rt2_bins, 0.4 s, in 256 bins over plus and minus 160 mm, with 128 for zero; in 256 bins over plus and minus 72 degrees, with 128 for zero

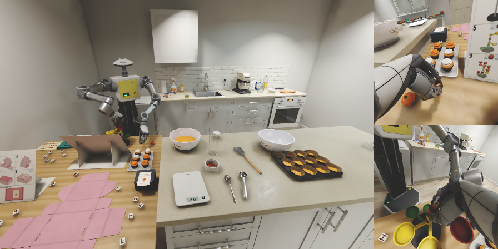R 613 -273 218, -35 -8 -93, -26 97 1, 22, tips 15 29 134, 26 67 135, 7 67 135, -11 47 60. L 793 -142 68, 3 -39 -92, -100 -6 -1, 17, tips 16 -33 134, 25 -67 135, 6 -66 135, -11 -47 60. Base. Camera 2029 -486 779, -75 51 -41, 57 82 -1

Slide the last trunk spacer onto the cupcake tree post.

0 123 119 173 127 128 127 177 127 123 128 128 134 128 128 135 128 128 127 130 110 115 203 128 128 106 250 128 129 128 128 128 128 128 128 128 128 128 128 128 128 128
